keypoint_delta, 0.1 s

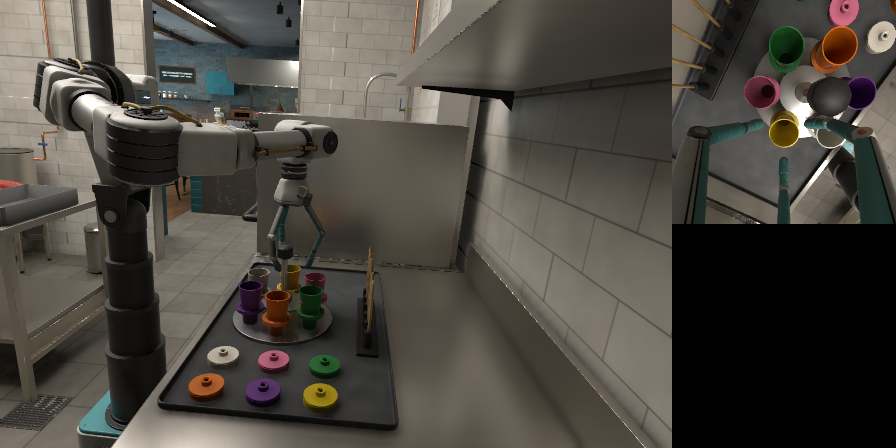R -87 349 904, 0 100 0, -100 0 4, 70, tips 0 -42 199, 36 21 199, -35 20 200. Base. Camera 462, 2 26 96, 100 -6 0

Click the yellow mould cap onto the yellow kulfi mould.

R499455500506500499494499501t500497500i503501500m497502500
